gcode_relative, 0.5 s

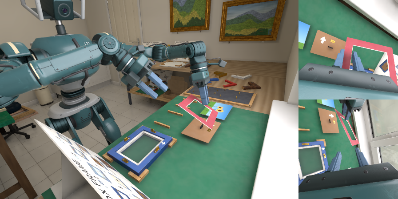R 562 20 299, 58 39 -72, 77 3 64, 44. L 652 212 203, 30 -14 -94, 18 -96 20, 25. Base. Camera 853 -366 496, -60 68 -42, 78 62 -9

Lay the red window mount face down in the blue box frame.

T1 G91 G1 X4.8 Y69.6 Z-17.9 A-20.0 B-15.4 C-4.2 S30.4
T2 G91 G1 X-9.2 Y-17.4 Z12.1 A-0.7 B6.3 C-4.1 S22.8
